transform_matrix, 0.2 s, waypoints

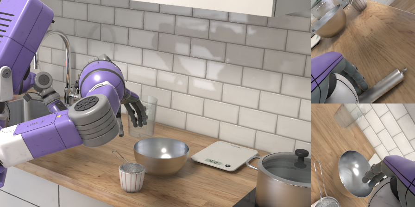R 481 65 200, 23 -18 -96, 58 81 -1, 84, tips 15 -3 124, 21 96 125, 4 96 126, -12 97 122. L 288 454 20, 4 5 -100, -70 71 1, 32, tips 15 -23 124, 21 -70 126, 4 -70 125, -12 -71 122. Camera 282 -1371 730, 18 94 -30, 98 -18 4
right matrix: -0.783 0.580 0.225 0.481 0.553 0.814 -0.177 0.065 -0.287 -0.014 -0.958 0.200; gripper: 0.084; thumb: 0.015 -0.003 0.124; index: 0.021 0.096 0.125; middle: 0.004 0.096 0.126; ring: -0.012 0.097 0.122
left matrix: -0.708 -0.705 0.041 0.288 -0.703 0.709 0.048 0.454 -0.063 0.005 -0.998 0.020; gripper: 0.032; thumb: 0.015 -0.023 0.124; index: 0.021 -0.070 0.126; middle: 0.004 -0.070 0.125; ring: -0.012 -0.071 0.122

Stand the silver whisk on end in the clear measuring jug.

right middle: 0.004 0.096 0.125
left matrix: -0.708 -0.705 0.041 0.288 -0.704 0.709 0.048 0.454 -0.063 0.005 -0.998 0.020; gripper: 0.023; thumb: 0.015 -0.027 0.124; index: 0.021 -0.064 0.126; middle: 0.004 -0.065 0.125; ring: -0.012 -0.067 0.122
